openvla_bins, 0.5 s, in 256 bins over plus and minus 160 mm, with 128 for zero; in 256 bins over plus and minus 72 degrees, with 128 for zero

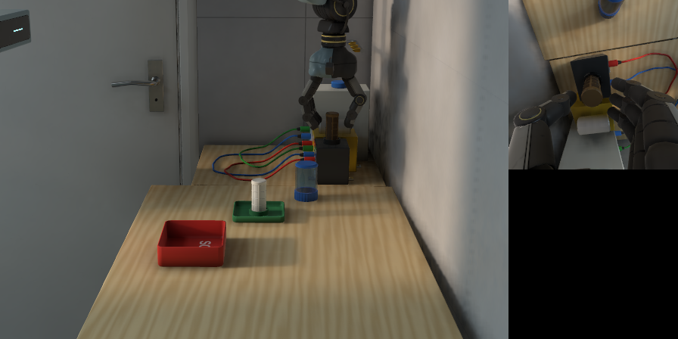R 190 -124 2066, 0 96 27, -97 -6 22, 58, tips 0 -42 176, 30 39 178, 0 40 178, -30 39 178. Base. Camera 585, 0 -96 -27

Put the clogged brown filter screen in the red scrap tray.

129 127 128 128 128 128 38 128 142 128 128 114 128 128 114 128 128 113 128 128 128 128
